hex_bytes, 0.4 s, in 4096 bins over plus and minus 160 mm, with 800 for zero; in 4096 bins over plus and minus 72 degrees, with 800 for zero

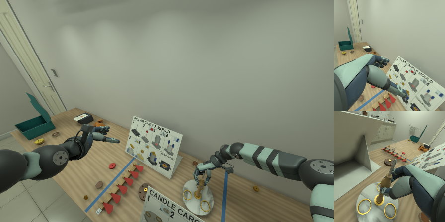R 171 593 292, -16 85 -51, -95 1 31, 18, tips 12 23 104, 20 54 105, 4 55 105, -8 35 48. L -218 305 328, 60 55 58, 70 0 -72, 81, tips 13 10 103, 18 -89 104, 3 -89 105, -11 -90 102. Base. Camera 745, 0 51 86, 100 0 0

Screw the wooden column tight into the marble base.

7FC7E380B5937FDBBEF3D80C80C80780080080080080080080080C7F6800800800800800800000800800800800800800800800800800800800800800800
